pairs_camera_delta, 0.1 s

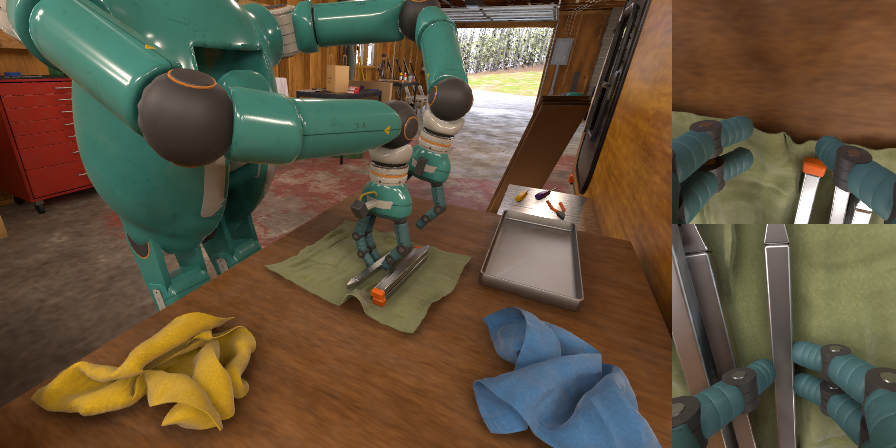R 78 63 643, -4 91 42, -78 -29 56, 9, tips 0 -14 145, 12 12 147, -12 12 147. L 149 -17 738, -21 84 50, 80 44 -40, 40, tips 0 29 145, 12 -28 147, -12 -28 147. Base. Camera 1138, 3 -91 -41

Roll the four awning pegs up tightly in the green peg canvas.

R: position x=+0 y=+0 z=+0 grip=-9 thumb thumb_x=+0 thumb_y=+11 thumb_z=-4 index index_x=+0 index_y=-9 index_z=-3 middle middle_x=+0 middle_y=-10 middle_z=-4 | L: grip=-1 thumb thumb_x=+0 thumb_y=+0 thumb_z=+0 index index_x=+0 index_y=+0 index_z=+0 middle middle_x=+0 middle_y=+1 middle_z=+0
